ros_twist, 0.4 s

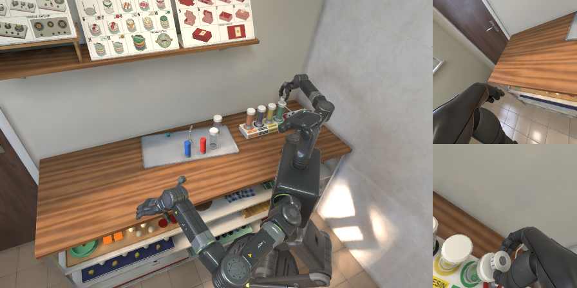R 128 -858 1056, 0 1 -100, 63 -78 0, 33, tips 16 22 124, 24 70 125, 7 70 125, -10 42 56, -22 42 51. L 507 336 1112, 0 0 -100, -100 0 0, 96, tips 15 12 123, 21 -106 124, 4 -106 125, -13 -107 122, -28 -104 102. Base. Camera 129 837 2064, 20 -71 -68, -95 -31 4

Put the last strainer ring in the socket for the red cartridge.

right_twist: {linear: {x: 0.001, y: 0.000, z: 0.001}, angular: {x: 0.00, y: 0.00, z: 0.00}}
right_gripper: {position: 0.018}
right_thumb: {thumb_x: 0.000, thumb_y: 0.000, thumb_z: 0.000}
right_index: {index_x: 0.000, index_y: 0.000, index_z: 0.000}
right_middle: {middle_x: 0.000, middle_y: 0.000, middle_z: 0.000}
right_ring: {ring_x: 0.000, ring_y: 0.000, ring_z: 0.000}
right_little: {little_x: 0.000, little_y: 0.000, little_z: 0.000}
left_twist: {linear: {x: 0.001, y: 0.001, z: -0.001}, angular: {x: 0.00, y: 0.00, z: 0.00}}
left_gripper: {position: 0.096}
left_thumb: {thumb_x: 0.000, thumb_y: 0.000, thumb_z: 0.000}
left_index: {index_x: 0.000, index_y: 0.000, index_z: 0.000}
left_middle: {middle_x: 0.000, middle_y: 0.000, middle_z: 0.000}
left_ring: {ring_x: 0.000, ring_y: 0.000, ring_z: 0.000}
left_little: {little_x: 0.000, little_y: 0.000, little_z: 0.000}
cmd_vel: {linear: {x: -0.141, y: -0.130}, angular: {z: 0.002}}
